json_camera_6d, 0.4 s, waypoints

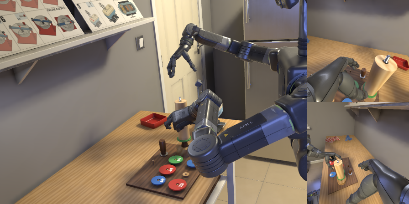R 145 -145 1468, 28 95 -14, -93 23 -29, 96, tips 15 -12 123, 21 106 124, 4 106 125, -13 107 122, -28 104 102. L 114 93 1311, 6 49 87, 99 -13 1, 76, tips 15 -1 125, 23 -92 126, 6 -92 125, -10 -41 66, -21 -39 60. Base. Camera 751, -12 -93 -35
{"right": {"position": [0.145, -0.145, 1.468], "rotation": [0.239, -0.213, -0.948, -0.931, 0.227, -0.285], "gripper": 0.096, "thumb": [0.015, -0.012, 0.123], "index": [0.021, 0.106, 0.124], "middle": [0.004, 0.106, 0.125], "ring": [-0.013, 0.107, 0.122], "little": [-0.028, 0.104, 0.102]}, "left": {"position": [0.114, 0.093, 1.311], "rotation": [-0.120, -0.863, 0.491, 0.991, -0.134, 0.007], "gripper": 0.076, "thumb": [0.015, -0.001, 0.125], "index": [0.023, -0.092, 0.126], "middle": [0.006, -0.092, 0.125], "ring": [-0.010, -0.041, 0.066], "little": [-0.021, -0.039, 0.060]}, "base": [0.000, 0.000, 0.000]}

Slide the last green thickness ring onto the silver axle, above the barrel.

{"right": {"position": [0.145, -0.145, 1.469], "rotation": [0.238, -0.214, -0.947, -0.931, 0.227, -0.285], "gripper": 0.096, "thumb": [0.015, -0.012, 0.123], "index": [0.021, 0.106, 0.124], "middle": [0.004, 0.106, 0.125], "ring": [-0.013, 0.107, 0.122], "little": [-0.028, 0.104, 0.102]}, "left": {"position": [0.097, 0.225, 1.348], "rotation": [-0.215, -0.761, 0.613, 0.977, -0.177, 0.122], "gripper": 0.076, "thumb": [0.015, -0.001, 0.124], "index": [0.023, -0.092, 0.126], "middle": [0.006, -0.092, 0.125], "ring": [-0.010, -0.041, 0.066], "little": [-0.021, -0.039, 0.060]}, "base": [0.000, 0.000, 0.000]}
